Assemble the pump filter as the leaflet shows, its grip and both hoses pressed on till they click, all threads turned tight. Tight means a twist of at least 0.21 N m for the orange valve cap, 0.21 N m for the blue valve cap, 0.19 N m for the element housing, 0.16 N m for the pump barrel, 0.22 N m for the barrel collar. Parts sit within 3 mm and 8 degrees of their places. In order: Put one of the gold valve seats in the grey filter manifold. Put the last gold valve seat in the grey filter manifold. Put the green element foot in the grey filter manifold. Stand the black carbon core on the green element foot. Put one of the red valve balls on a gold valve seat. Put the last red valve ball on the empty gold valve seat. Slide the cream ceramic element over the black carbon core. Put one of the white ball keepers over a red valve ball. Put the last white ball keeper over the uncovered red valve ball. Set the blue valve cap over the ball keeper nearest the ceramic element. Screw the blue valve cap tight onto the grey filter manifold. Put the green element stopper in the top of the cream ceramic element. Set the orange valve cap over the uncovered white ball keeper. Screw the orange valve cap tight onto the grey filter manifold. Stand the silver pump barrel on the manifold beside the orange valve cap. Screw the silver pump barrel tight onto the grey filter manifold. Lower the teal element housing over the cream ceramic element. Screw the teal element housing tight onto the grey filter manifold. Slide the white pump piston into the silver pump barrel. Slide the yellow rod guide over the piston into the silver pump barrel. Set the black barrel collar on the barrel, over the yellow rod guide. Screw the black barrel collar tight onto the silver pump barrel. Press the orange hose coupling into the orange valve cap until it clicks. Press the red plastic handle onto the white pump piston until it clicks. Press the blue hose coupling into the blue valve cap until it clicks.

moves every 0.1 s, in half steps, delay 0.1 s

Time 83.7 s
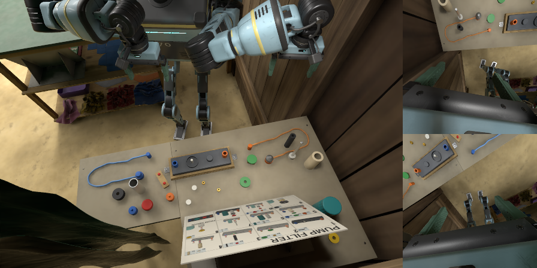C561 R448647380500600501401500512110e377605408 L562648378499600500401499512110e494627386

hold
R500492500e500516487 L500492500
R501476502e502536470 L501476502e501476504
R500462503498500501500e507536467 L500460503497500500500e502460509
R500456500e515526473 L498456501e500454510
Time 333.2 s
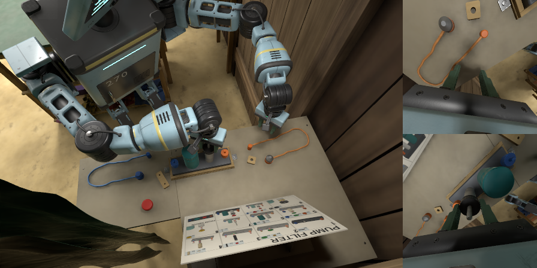C561 R495694337500600500410500544044e420642319 L553709364500600500422500563044e538639437

R500500500500516500500
R500500500500454500500e499492498
R500500500500406500500
R500500500500384500500
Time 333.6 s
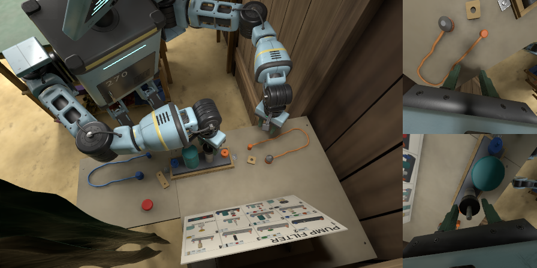C561 R495694337500600500418500557053e420643319 L553709364500600500422500563044e538639437

R500500500501380502500e501496502
R500500500500382503500
R500498500498382501500
R500500500500382500500e499496498
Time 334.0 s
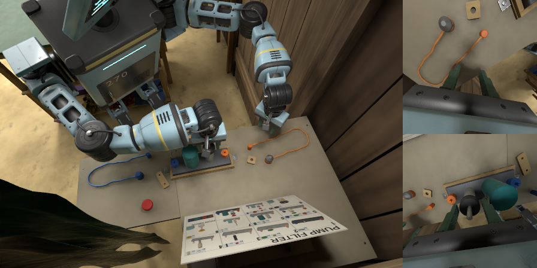C561 R495694337500600500403500474053e420642319 L553709364500600500422500563044e538639437

R500500500501382502500
R500500500501382502500
R500502500500380500500e499496498
R500500500500380500500
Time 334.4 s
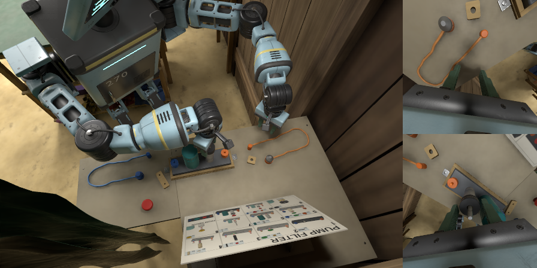C561 R495694337500600500459500409053e420642319 L553709364500600500422500563044e538639437

R500498500500382500500
R500500500500382500500
R500502500498382501500e500496500
R500500500498382501500
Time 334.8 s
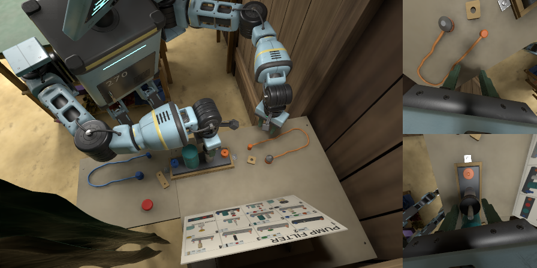C561 R495694337500600500545500411053e420641319 L553709364500600500422500563044e538639437

R502498499500382500500
R500500500501380502500e500496500
R500502500500380503500
R500500500500382500500
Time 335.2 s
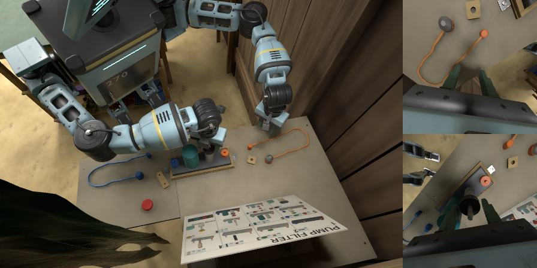C561 R495694337500600500598500479053e420641319 L553709364500600500422500563044e538639437

R500500500500382500500
R500500500500382500500e499494498
R500500500500382500500
R500498500500380500500
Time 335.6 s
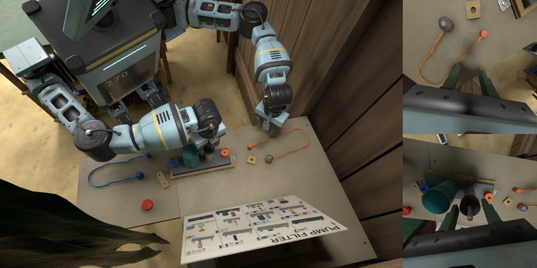C561 R495694337500600500578500562053e420641319 L553709364500600500422500563044e538639437

R500500500500390500482
R500500500500432500500
hold
hold
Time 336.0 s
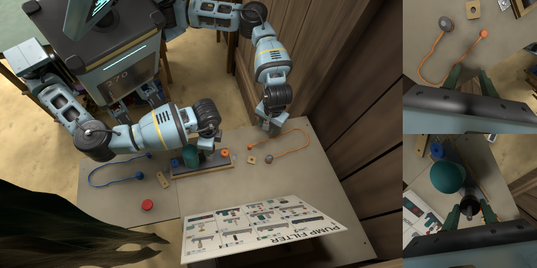C561 R495694337501600500517500599044e419641318 L553709364500600500422500563044e538639437

hold
hold
hold
R500500500500550500500e501492502
R500500500500598500500
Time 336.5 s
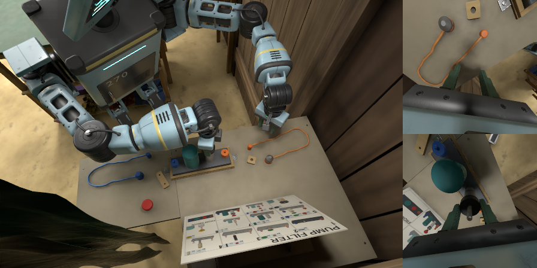C561 R495694337501600500520500598044e419641318 L553709364500600500422500563044e538639437

R500500500500616500500
R500500500500618500500e500500500
R500500500500618500500
R500500500500620500500
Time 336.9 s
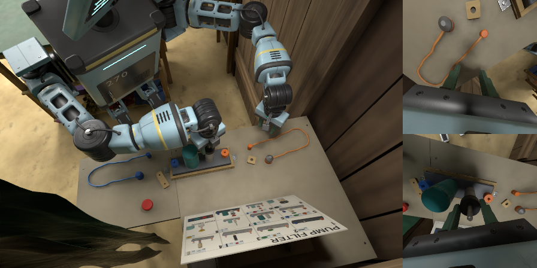C561 R495694337500600500587500549044e419640319 L553710364500600500422500563044e538639437

R500500500499620498500e500498500
R500500500499618498500
R500500500499618498500
R500500500499618498500e500500500
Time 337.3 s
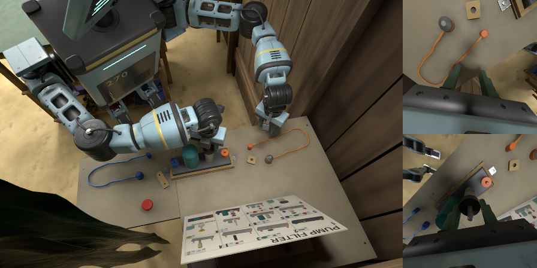C561 R495694337500600500593500463044e420641319 L553709364500600500422500563044e538639437

R500500500500620497500
R500500500499620498500
R499500498499618498500e499498498
R499500498499618498500
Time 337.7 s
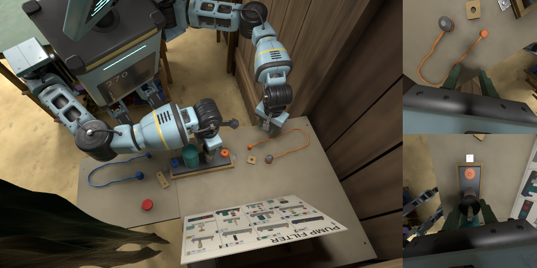C561 R495694337499600500530500405044e420642319 L553709364500600500422500563044e538639437

R500500500499620498500
R500500500499620498500e500500500
R500500500497618500500
R500500500498618501500
